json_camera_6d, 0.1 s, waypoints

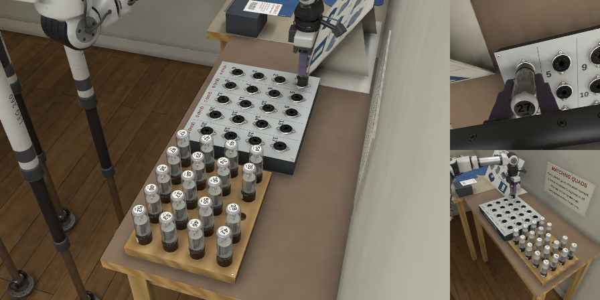R 212 -224 1331, 3 72 69, -30 67 -68, 29. Base. Camera 861, -1 -72 -69
{"arm": {"position": [0.212, -0.224, 1.331], "rotation": [0.953, 0.187, -0.237, -0.300, 0.669, -0.680], "gripper": 0.029}, "base": [0.000, 0.000, 0.000]}

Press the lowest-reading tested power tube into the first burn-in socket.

{"arm": {"position": [0.211, -0.224, 1.331], "rotation": [0.954, 0.189, -0.235, -0.300, 0.673, -0.676], "gripper": 0.042}, "base": [0.000, 0.000, 0.000]}
